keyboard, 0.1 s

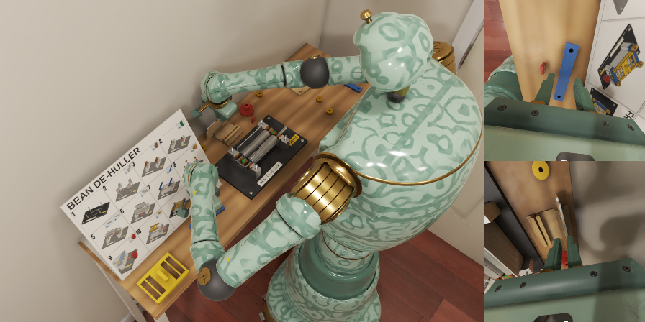R -65 1202 974, 2 97 25, -77 -14 62, 11. L -103 1248 638, 0 100 0, -63 0 78, 36. Base. Camera 1286, 0 83 55, 100 0 0

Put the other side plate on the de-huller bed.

R> f4
